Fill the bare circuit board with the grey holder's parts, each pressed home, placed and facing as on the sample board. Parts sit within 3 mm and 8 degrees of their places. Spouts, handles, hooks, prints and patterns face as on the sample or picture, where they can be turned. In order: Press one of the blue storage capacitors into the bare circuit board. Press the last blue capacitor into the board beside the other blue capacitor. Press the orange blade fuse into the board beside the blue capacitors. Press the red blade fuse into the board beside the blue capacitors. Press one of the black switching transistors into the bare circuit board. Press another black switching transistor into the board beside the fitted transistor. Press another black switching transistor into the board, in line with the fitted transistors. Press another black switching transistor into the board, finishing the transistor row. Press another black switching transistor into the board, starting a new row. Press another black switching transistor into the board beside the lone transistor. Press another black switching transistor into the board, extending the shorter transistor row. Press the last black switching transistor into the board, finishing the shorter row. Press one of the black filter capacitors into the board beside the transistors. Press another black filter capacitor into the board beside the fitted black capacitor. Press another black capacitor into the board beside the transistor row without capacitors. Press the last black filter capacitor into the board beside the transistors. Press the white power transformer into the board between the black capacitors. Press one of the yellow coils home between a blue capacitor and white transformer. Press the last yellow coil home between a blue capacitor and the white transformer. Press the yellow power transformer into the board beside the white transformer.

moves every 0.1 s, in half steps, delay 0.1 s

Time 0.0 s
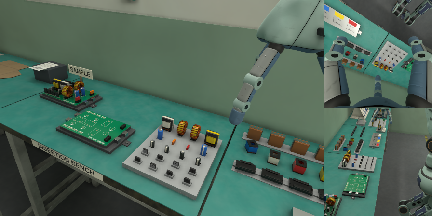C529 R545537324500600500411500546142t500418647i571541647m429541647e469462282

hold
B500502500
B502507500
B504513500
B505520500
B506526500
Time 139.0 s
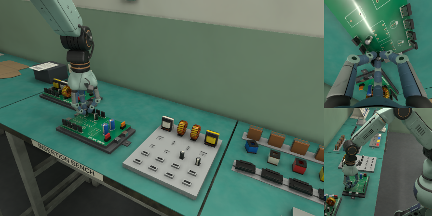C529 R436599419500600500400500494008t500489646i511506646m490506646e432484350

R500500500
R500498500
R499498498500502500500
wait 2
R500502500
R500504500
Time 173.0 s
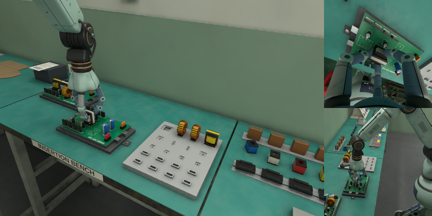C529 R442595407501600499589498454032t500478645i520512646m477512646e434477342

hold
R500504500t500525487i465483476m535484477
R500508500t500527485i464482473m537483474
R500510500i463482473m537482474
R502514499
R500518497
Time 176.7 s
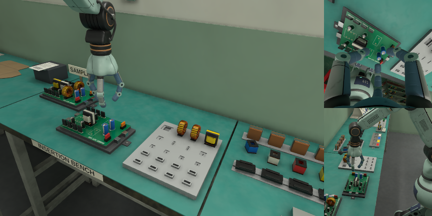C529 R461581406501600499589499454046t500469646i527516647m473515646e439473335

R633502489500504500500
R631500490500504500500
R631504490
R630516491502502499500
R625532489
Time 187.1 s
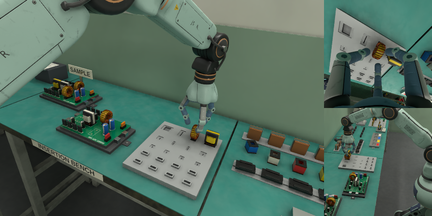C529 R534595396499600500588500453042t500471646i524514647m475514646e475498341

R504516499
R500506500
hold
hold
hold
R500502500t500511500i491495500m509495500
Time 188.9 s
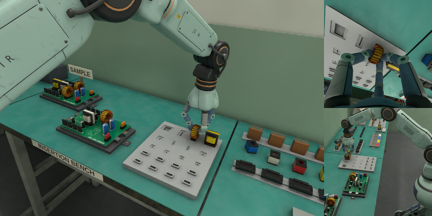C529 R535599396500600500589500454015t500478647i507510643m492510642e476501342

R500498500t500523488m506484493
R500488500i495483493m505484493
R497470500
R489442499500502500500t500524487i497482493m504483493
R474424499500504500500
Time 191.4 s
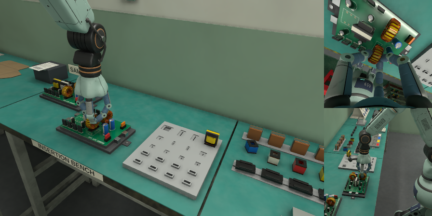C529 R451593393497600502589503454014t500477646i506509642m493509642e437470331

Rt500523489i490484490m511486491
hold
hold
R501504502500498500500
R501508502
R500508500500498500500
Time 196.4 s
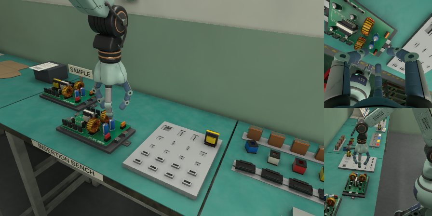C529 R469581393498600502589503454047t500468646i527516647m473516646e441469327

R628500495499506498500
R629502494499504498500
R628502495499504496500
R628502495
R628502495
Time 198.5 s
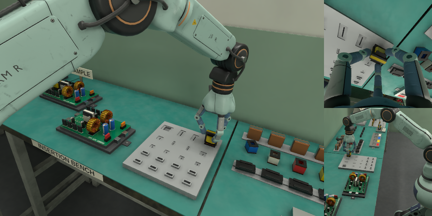C529 R546598390500600500589500454038t500474646i523513646m476513646e482505340

Rt500511496i487493495m513493495
Rt500519493i477487489m522487489
Rt500521491i474485485m526485485
hold
hold
R500490500
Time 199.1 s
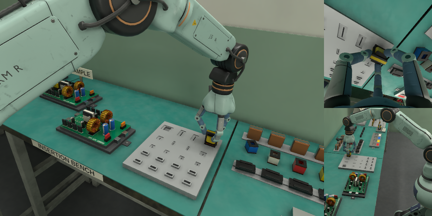C529 R546599390500600500589500454032t500477645i521512646m478512646e482505340

R497478500
R487458503500502500500
R472440506500504500500
R449428512500506500500
R424430516499508498500
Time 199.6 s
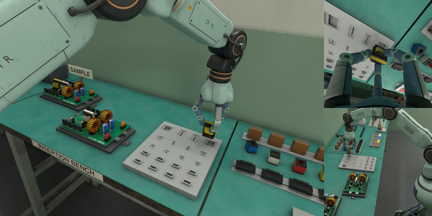C529 R541588391500600500588500452032t500477645i521512646m478512646e479500339

R402446520
R386464522
R381482523498502501500
R380494524
R380500524
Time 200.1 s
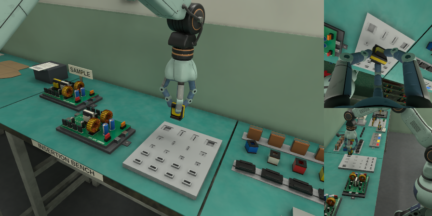C529 R513578396501600499586499449032t500477645i521512646m478512645e461483336

R380500524i475487486m526487486
R380498524500498500500
R380498524500496500500
R381498526501496502500
R383500524500496503500
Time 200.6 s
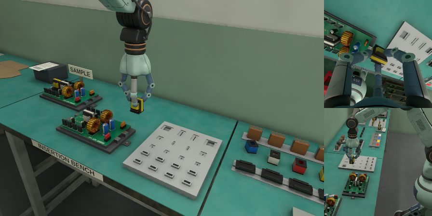C529 R480578403502600499587498450032t500477645i521512646m478513646e447475335

R380500524498494501500
R381500523500494500500
R383498524501494502500
R387498524501494502500
R400500521500498500500
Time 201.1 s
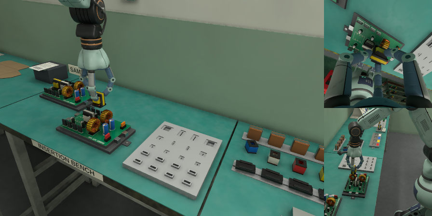C529 R448578409502600500589498455032t500477645i521512646m478513646e436472335

R421502515498504501500
R449512509
R472524506501502502500
R487542503t500518492i474487486
R496552501
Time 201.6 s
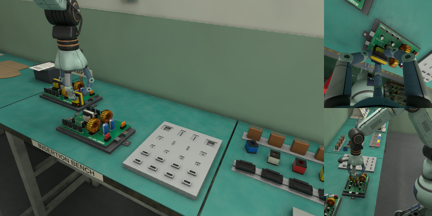C529 R432582412502600499588498453032t500477645i521512646m478513646e430473338

R500548500
R502538499
R500526500
R500514500
R500506500
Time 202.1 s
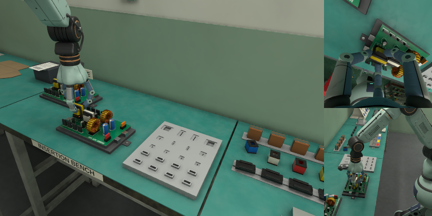C529 R432593413502600499588498453032t500477645i521512646m478513646e430477344

hold
R500502500
R500500500
hold
Ri474488485m526487485
hold
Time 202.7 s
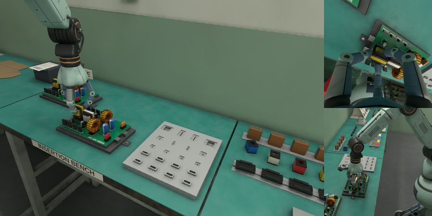C529 R432593413502600499588498453032t500477645i521512646m478513646e430478344

R502502499
hold
R499504498
R499504498
R500506500
hold
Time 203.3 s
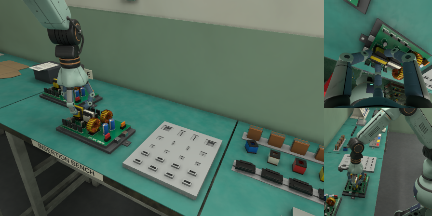C529 R432594412502600499588498453032t500477645i521513646m478513646e430478344

R500504500
R500504500
hold
Rm527488485
Rt500521489i470485481m531486481
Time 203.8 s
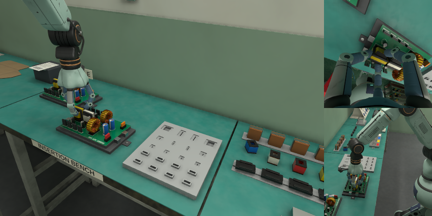C529 R432595412501600499588498453032t500477645i521513646m478513646e430478345

R500502500t500525486i465482475m536482476
R500508500t500526485i464482474m536482474
R500510500
R500514497t500525486
R500518497
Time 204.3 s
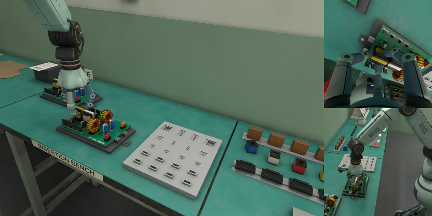C529 R432596413502600500588499453031t500479644i521513645m479513645e430479345

R500520497
R500524497t500525486i465480475m534479476
R500528497
hold
R500526497
hold
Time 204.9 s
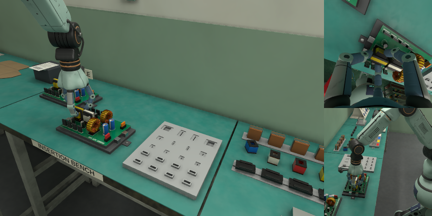C529 R432596413502600500588499453031t500479644i521512645m479512645e430479345

hold
R500520497
R500516497
R500510497
R500504497
R502500499
R502496499
hold
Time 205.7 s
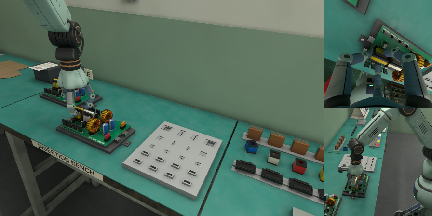C529 R432596413502600500588499453031t500478644i521512645m479512645e430479345

hold
R499500498t500520490i473485484m527485484
Rt500507497i490494496m510494496
R502500499t500499500i501500500m499500500
Rt500497500i502501500m497501500
Rt500497500i502502500m497502500
hold
R500500500i501501500
R500492500
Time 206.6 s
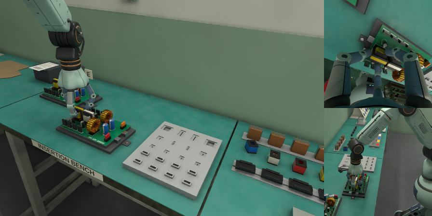C529 R432596412502600499588498453039t500474645i524513646m475514646e430479345

R499478498
R495458494t500498500i501501500
R491440485t500497501i502502500m499501500
R484428469t500496502i502502501m498502501
R477424457
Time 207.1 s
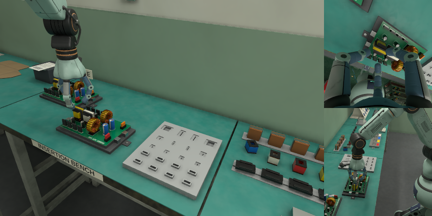C529 R430585410502600500588498453043t500471645i526515646m474514646e430474340

R475422454500500503500t500498501i501501501
R480426460t500499500
R485442471t500499500
R491464482
R495484491
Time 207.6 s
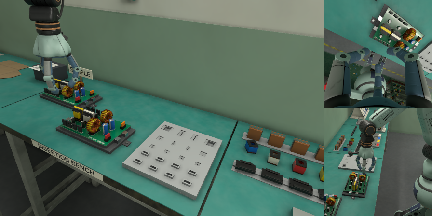C529 R425567400500600500588500453047t500469647i527516647m473516646e428465323

hold
hold
hold
hold
hold
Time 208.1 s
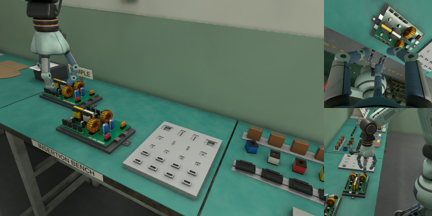C529 R425566399500600500588500453047t500468647i527516647m473516646e428464322

hold
hold
hold
hold
hold
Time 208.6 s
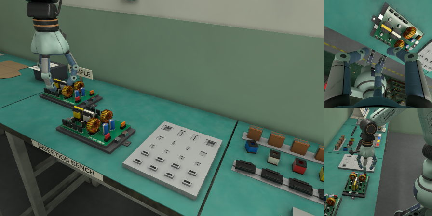C529 R425566399500600500588500453047t500468647i527516647m473516646e428464322

done
